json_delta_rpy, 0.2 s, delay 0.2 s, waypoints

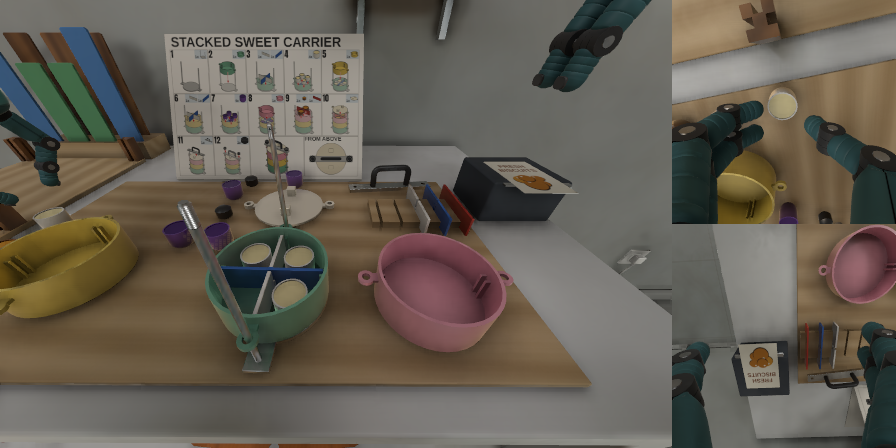R 404 -249 224, 0 0 -100, 0 100 0, 126, tips 0 -75 146, 12 74 147, -12 74 147. L 483 444 84, 0 1 -100, 97 -26 0, 35, tips 0 26 145, 12 -26 147, -12 -26 147. Base. Head 0 37. Camera 195 0 232, 80 0 -60, 0 -100 0

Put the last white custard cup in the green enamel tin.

{"right": {"position": {"x": 0.8, "y": 1.0, "z": -0.1}, "rotation": {"roll": 0.2, "pitch": 0.1, "yaw": -0.1}}, "left": {"position": {"x": -2.0, "y": -4.0, "z": -42.0}, "rotation": {"roll": 0.1, "pitch": 0.1, "yaw": -0.1}, "grip": 0.30, "thumb": {"thumb_x": 0.0, "thumb_y": 2.0, "thumb_z": 0.0}, "index": {"index_x": 0.0, "index_y": -0.8, "index_z": 0.0}, "middle": {"middle_x": 0.0, "middle_y": -1.2, "middle_z": 0.0}}, "base": {"forward": 0.1, "left": -0.1, "turn_left": 0.0}}
